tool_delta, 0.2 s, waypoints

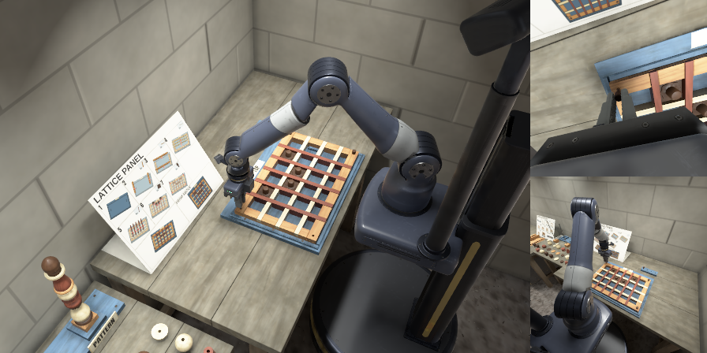R -85 1151 957, 0 100 1, 43 -1 90, 12. Base. Camera 1227, 0 73 68, 100 1 0

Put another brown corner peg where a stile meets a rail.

R500500505500500500488
